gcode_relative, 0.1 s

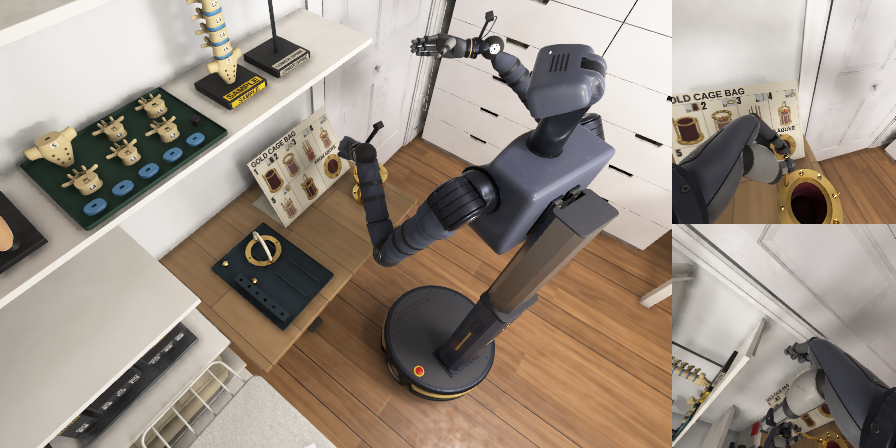R 601 -123 1372, 1 100 -4, 100 -1 -9, 96, tips 15 -12 123, 21 106 124, 4 106 125, -13 107 122, -28 104 102. L 574 150 1083, 25 -54 -80, -93 -36 -4, 0, tips 15 -35 124, 16 -55 126, 6 -44 67, -10 -41 60, -21 -41 54. Base. Camera -243 752 2058, 48 -30 -82, -53 -85 0

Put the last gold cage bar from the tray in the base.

T2 G91 G1 X0.2 Y0.1 Z-2.0 A0.0 B0.0 C0.0 S0.1
